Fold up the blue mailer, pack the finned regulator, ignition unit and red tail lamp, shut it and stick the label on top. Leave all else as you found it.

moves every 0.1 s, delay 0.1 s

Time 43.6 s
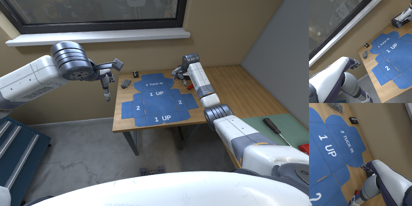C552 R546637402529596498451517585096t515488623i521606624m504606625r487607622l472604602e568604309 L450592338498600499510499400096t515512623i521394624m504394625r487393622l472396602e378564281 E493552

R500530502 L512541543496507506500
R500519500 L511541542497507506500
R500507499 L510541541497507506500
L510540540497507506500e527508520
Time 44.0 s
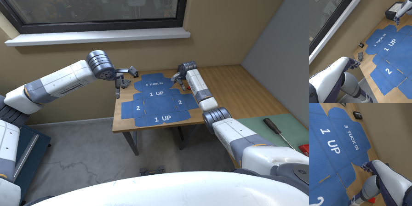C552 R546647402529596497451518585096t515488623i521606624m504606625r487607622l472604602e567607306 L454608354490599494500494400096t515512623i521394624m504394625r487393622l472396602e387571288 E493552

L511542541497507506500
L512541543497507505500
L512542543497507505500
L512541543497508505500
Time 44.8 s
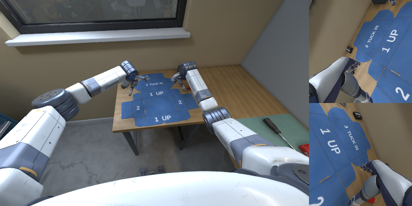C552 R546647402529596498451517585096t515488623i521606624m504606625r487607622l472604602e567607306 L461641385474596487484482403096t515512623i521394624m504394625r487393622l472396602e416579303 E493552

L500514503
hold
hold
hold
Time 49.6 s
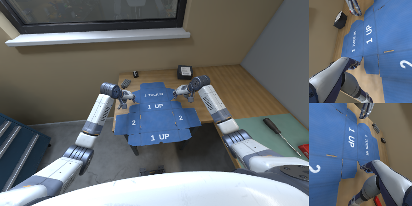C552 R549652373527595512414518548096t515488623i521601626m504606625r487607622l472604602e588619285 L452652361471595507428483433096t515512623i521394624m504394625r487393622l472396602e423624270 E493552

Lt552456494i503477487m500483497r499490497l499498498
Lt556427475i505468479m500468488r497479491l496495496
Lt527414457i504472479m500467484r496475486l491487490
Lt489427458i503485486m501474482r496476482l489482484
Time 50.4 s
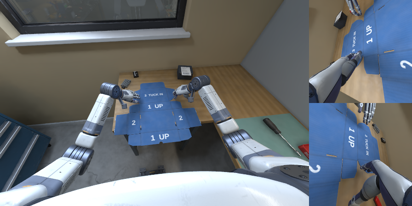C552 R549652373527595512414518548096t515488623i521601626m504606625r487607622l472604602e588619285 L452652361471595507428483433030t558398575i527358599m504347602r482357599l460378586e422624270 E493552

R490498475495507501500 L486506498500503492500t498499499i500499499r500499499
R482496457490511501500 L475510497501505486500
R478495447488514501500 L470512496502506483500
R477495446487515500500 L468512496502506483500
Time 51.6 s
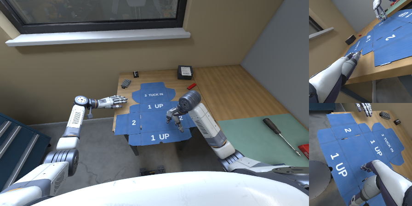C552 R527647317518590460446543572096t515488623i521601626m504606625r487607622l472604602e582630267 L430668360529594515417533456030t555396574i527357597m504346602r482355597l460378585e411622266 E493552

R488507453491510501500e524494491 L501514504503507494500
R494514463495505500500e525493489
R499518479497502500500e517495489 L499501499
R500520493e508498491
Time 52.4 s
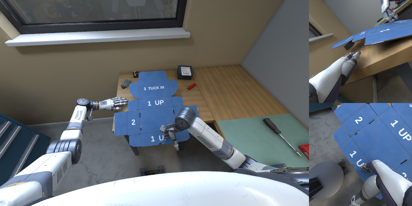C552 R522658299511585448455551573096t515488623i521601626m504606625r488606622l472604602e593628260 L430673362538591516416541465030t555396574i526357597m504346602r482355597l460378585e413617275 E493552

L516501501501502499500
Rr500501500 L527502503501504497500
L532503504501505496500
L532503504501504497500
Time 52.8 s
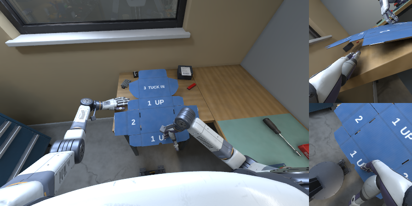C552 R522658299511585449454550573096t515488623i521601626m504606625r488606622l472604602e593628260 L438673363540590515416543468030t555396574i526357597m504346602r482355597l460378585e415617276 E493552

Rr500502499 L531502502501503498500
Rr499502499 L530501500
L529500499
R500500500r499503499 L525500500
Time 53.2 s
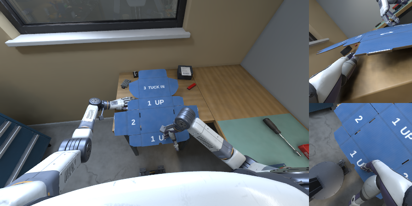C552 R522658299511585449454550573096t515488623i521601626m504606625r488606622l472604602e593628260 L450674363543589515416546471030t555396574i526357597m504346602r482355597l460378585e421619277 E493552

R500498500 L516500501
R500493500
R500484500
R499475504e503493520 L499500500
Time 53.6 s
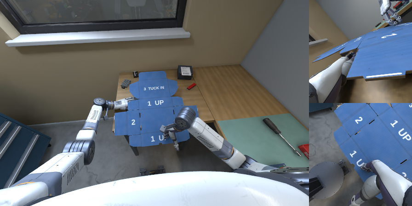C552 R522657299511585449454550573096t515488623i521601626m504606625r488607621l472604602e593628260 L455674363543589515416545471030t555396574i526357597m504346602r482355597l460378585e424621276 E493552

R497469516497500498500e504483544
R495470532494500496500r500500501e500473562
R493479548491500495500r500499501e493467568
R491490554490500494500e489464564
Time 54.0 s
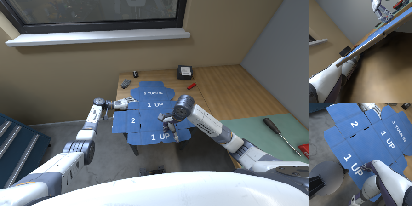C552 R521645307514582445456555571096t515488623i521601626m504606625r487609621l472604602e593622275 L455674363543589515416545471030t555396574i527357597m504346602r482355597l460378585e424621276 E493552

R491496554490500494500e486462558
R493501545492500495500r500499500e488465546 Li500499499
R497510526e495478524
R499519510e500493506
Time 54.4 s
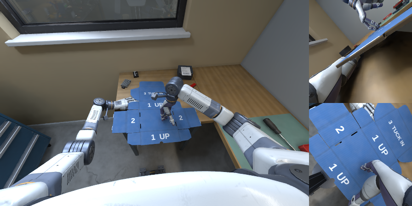C552 R518644326521573435461567563096t515488623i521601626m504606625r487607622l472604602e588607298 L455674363543589515416545471030t555396574i527356597m504346602r482355597l460378585e424621276 E493552

R500524500
R501522498 Lm500499499
R502518497 Li501499498
Rm499508499r500507499 Li501499498m500499498
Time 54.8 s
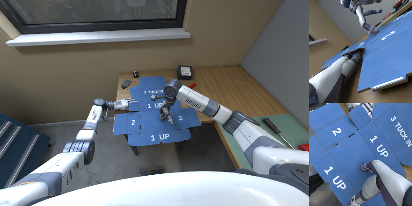C552 R518650329520575437460565565096t515488623i521601626m505600626r488601622l472604602e588606300 L455675363543589515415545471029t555397575i526359600m504346602r482355597l460378585e424621277 E493552

R503512495i500506498m499510499 Lt499499500i501497496
Ri500507498m499512499r500510498 Li501496495
Ri500508497m499513498r499512498 Lt500499499m500499498
Ri500508497m499514498r499513497 Lt501500499i501495495
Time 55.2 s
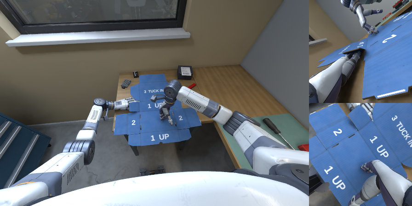C552 R518650329520576438460564566096t515488623i521602625m505600626r488600623l472604602e588606300 L455674364542589515415545471027t555396575i526360600m505347602r482355597l460378585e424621277 E493552

Ri500508497m498515498r499514497 Lt502500498m499499499
Rm498516497r500514496 Li501494494m499500500
Rm499516497r500515496 Li501494493
Rm499516497r500515496 Lt500499499m499499499
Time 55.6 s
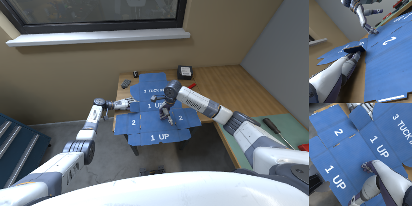C552 R518650329520576438461564566096t515488623i521607624m504602626r487602622l472604602e588606300 L455674364542589515415545471028t556396575i526358599m505348603r482355597l460378585e424621277 E493552

Rm499517497r500516495 L500499500499499499500i502497496m499499500
Rm499517496r500516495 L496498496497495499500t500499499m499499500
Ri500501499m499518496r500517495 L490496491494490499500t501499498i502496495m500499499
Rm499519496r500518494 L487495487492486499500t502500498i502494492m501500499
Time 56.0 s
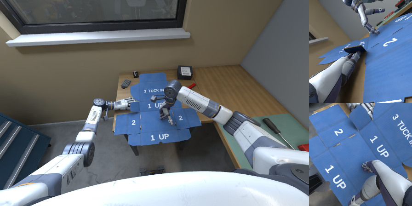C552 R518650329520576438461564566096t515488623i521608623m504603626r487603623l472604602e588606300 L454674363542590515417544466028t555396575i526359600m504347602r482355597l460378585e424622275 E493552

L486495486492485499500t500500499m501500500
Ri500498501m498519495r499519493 L487496486492486499500t501500499i502495492
Ri500497502m498520495 L487496486493487501500i502495492
Rr499519492 L490492480497490506500t500499500i502496494m500499499
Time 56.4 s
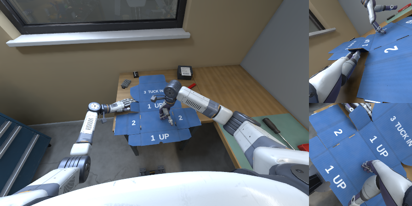C552 R518650329520576438461564566096t515488623i521608623m504604625r488604623l472604602e588606300 L449672357539591512426539445029t556396573i527355595m504347603r482355597l460378585e421628263 E493552

Rm498520495r499520492 L494486475502496512500t499500501
Rm498521495 L500480475503501514500i501498498
Rr500520492 L507476482501503512500t500501501i502499499m500501500
Rm499521495r500520492 L519478492498503509500t500500501i502501501
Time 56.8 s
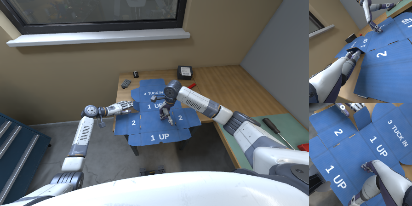C552 R518650329520576438461564566096t515488623i521606624m504605625r487605622l472604602e588606301 L446665347524596515424528441031t556396574i527353591m504346602r482355597l460378585e418632249 E493552

L529484501497502506500
Rr500520492 L536492506496501505500i501501502
Rm499521495r500521491 L536500506495501506500t501500500i500501502e519502514
Rm499522495 L532509506495501506500t500500499i500500501m500501501e518502513
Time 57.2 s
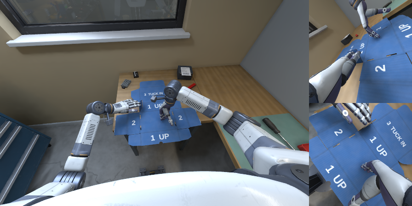C552 R518650329520576438461564566096t515488623i521606624m504605625r487605622l472604602e588606301 L457659346515598511421518442030t556396574i528354593m504347602r482355597l460378585e419632250 E493552

Rr500521491 L527514505496500506500t501500500i499501502m501501501e511500511
L515513504t497499500i499502502m501501502e502499506
Rm499522494 L503505502t494498501i499502502e495499501
L484496494500499498500t495498500m501500500e481498490
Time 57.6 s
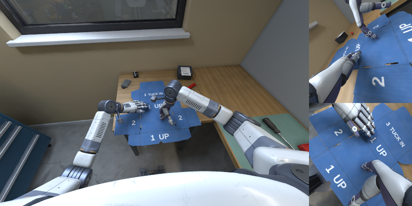C552 R518650329520576438461564566096t515488623i521606624m504606626r488608621l472604602e588606301 L466662346508599507420511441029t556396574i527356596m504348603r482355597l460378585e423632254 E493552

L468488485501499497500m500499499e472498478
L458484479502498496500t499500500
L459485477502498496500t501501500
L467491470t503501500
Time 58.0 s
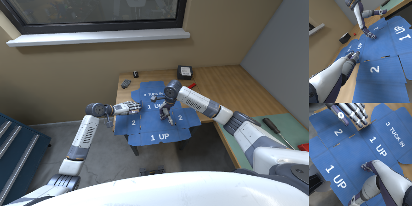C552 R518650329520576438461564566096t515488623i521606624m504606625r488608621l472604602e588606301 L454657339512599510422516440028t552395574i527357597m505347602r482355597l460378585e414632247 E493552

Rm498523493r499518493 L477499463
L483504458499500501500
L484506457e488495452
L483507456498500501500t501500500e490493451
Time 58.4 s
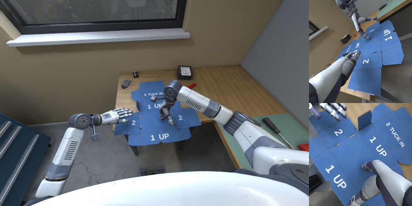C551 R518650329520576438461564566096t515488623i521606624m504607625r488608621l472604602e588606301 L444655323513599511422517439029t555396574i527357597m504347602r482355597l460378585e406630231 E493552

Rr499517493 L484507455498500501500e491489450
L484506456t499500500e491485451
Rm499521494 L485505458498500501500t497499500e493484453
L490504473
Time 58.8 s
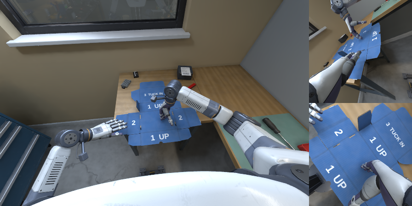C552 R518650329520576438461564566096t515488623i521606624m504607625r487608622l472604602e588606301 L438657304512599510422515439030t556396574i527357597m504347602r482355597l460378585e402626211 E493552

Lt499500500
Rr500516493 Lt501501500
hold
hold
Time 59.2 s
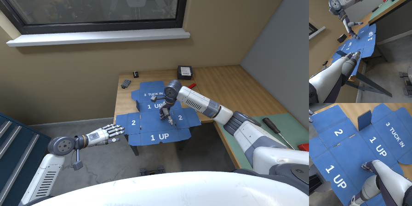C552 R518649329520576438461564566096t515488623i521606624m504607625r488608622l472604602e588606301 L436658298511599509422514439029t554396574i527357597m504347602r482355597l460378585e401623203 E493552

Lt501500500
hold
Rm499520495r499516493 L499502505
L499503506
Rr499515493
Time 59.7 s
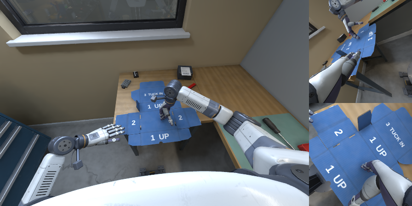C552 R518649329520576438461564566096t515488623i521606624m504607625r488608622l472604602e588606301 L436658299511599509422514439029t556396574i527357597m504347602r482355597l460378585e401623203 E493552

hold
hold
L499512483501500499500
Rm500521494 L497524466502500497500
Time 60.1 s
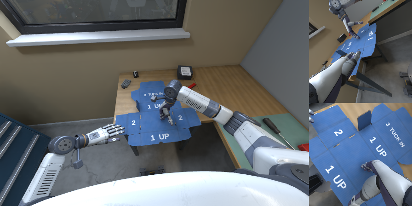C552 R518650329520576438461564566096t515488623i521606624m504606625r487609620l472604602e588606301 L436658299511599509422515439029t556396574i527357597m504347602r482355597l460378585e401623203 E493552

Rr500514495 L498534464504501494500
L501539476505502493500
Rr499513495 L505540491504502494500e518503489
Rr499511496 L510536500503501496500
